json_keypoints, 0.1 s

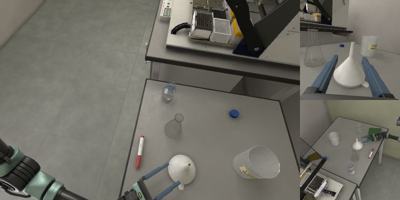R 568 -158 90, 89 45 0, 45 -89 1, 59. Camera 456 -203 713, 8 50 -86, 100 -7 5
{"arm": {"points": [461.0, -211.7, 90.2, 550.4, -122.4, 90.0, 585.9, -193.0, 91.0]}}

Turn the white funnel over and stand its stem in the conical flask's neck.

{"arm": {"points": [473.0, -208.3, 86.8, 564.8, -121.5, 86.6, 598.4, -193.0, 86.5]}}
